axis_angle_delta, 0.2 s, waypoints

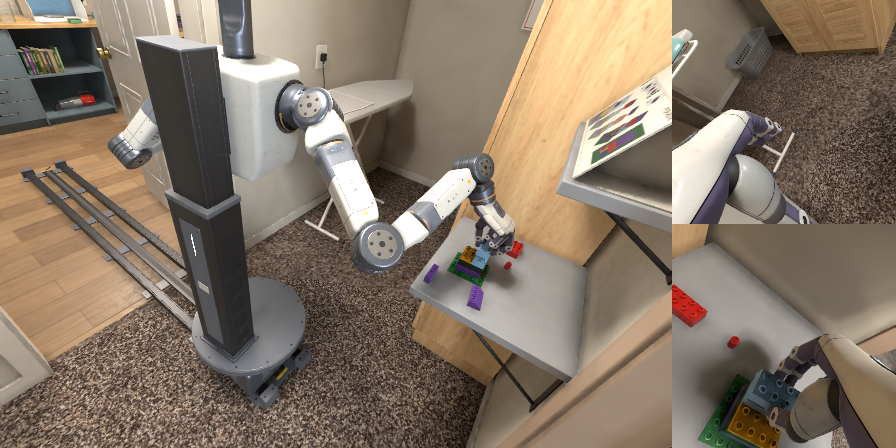R 226 -683 93, 0 0 -100, -6 -100 0, 25, tips 15 28 124, 24 68 125, 7 68 125, -10 42 56, -22 42 51. L 320 300 -10, 0 0 -100, -77 64 0, 96, tips 15 12 123, 21 -106 124, 4 -106 125, -13 -107 122, -28 -104 102. Camera -552 -631 610, 71 37 -60, 53 -85 10

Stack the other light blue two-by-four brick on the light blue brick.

right position: -0.3 0.0 0.0; rotation: -0.67 -0.23 -0.71 0.7; gripper: 1.1; thumb: 0.5 3.8 -1.7; index: -0.3 -2.0 -0.6; middle: -0.1 -1.9 -0.8; ring: 0.0 0.0 0.0; little: 0.1 0.0 0.0
